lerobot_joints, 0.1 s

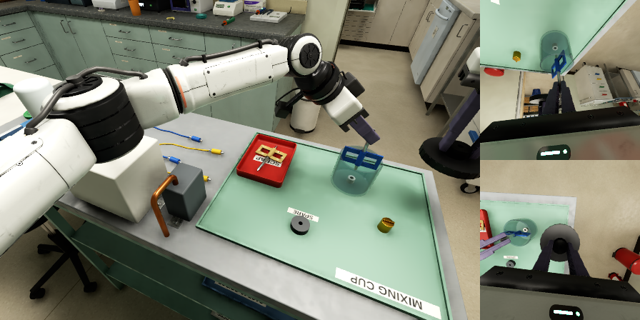R joints 108 44 -98 67 100 -99 -138, 557 -344 179, 0 0 -100, -33 -94 0, 35. L joints 88 0 -83 55 104 -50 -26, 599 -199 158, 20 -72 -67, 96 26 0, 7. Torso joints 370. Camera 152 13 465, 72 12 -68, 16 -99 0
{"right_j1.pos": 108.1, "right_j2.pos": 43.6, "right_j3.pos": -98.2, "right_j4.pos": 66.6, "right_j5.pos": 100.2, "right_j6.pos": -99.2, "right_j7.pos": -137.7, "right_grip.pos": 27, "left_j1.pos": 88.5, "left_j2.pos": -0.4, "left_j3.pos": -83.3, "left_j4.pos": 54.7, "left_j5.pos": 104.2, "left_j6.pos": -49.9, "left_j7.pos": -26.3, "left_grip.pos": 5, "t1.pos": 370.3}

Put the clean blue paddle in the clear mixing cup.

{"right_j1.pos": 108.1, "right_j2.pos": 43.7, "right_j3.pos": -98.2, "right_j4.pos": 66.7, "right_j5.pos": 100.2, "right_j6.pos": -99.1, "right_j7.pos": -137.7, "right_grip.pos": 19, "left_j1.pos": 86.2, "left_j2.pos": -0.2, "left_j3.pos": -83.7, "left_j4.pos": 55.0, "left_j5.pos": 102.9, "left_j6.pos": -48.3, "left_j7.pos": -27.0, "left_grip.pos": 0, "t1.pos": 370.5}
